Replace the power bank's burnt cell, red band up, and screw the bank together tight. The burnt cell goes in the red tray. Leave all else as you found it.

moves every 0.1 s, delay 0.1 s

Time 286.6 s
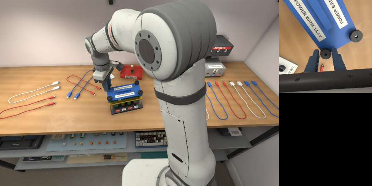C549 R460620363500600500477500403033e512525295

R500499499500452500500
R500500500500441500500
R500500500500439500500
R500500500500439499500
R500500500500439499500
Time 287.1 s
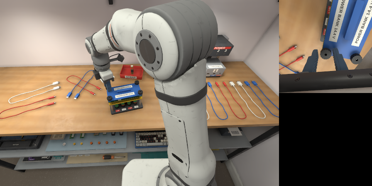C549 R460620363500600500561500421033e512524295

R500500500500439500500
R500500500500439500500
R501500500500439500500
R500500500501439500500
R500499500501440500500
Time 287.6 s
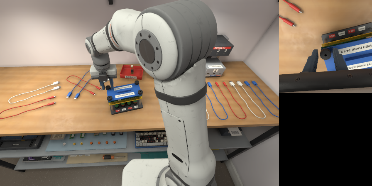C549 R460620363500600500598500520033e512525295

R500499499500440499500
R500500500500439499500
R500500500500439499500
R500500500501439500500
R500500500501439500500
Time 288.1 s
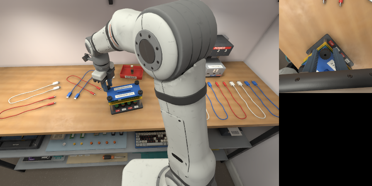C549 R460620363500600500526500597033e512525295

R500500500500439500500
R500500500500439499500
R500500500500440499500
R500499500501440500500
R500499500500439500500
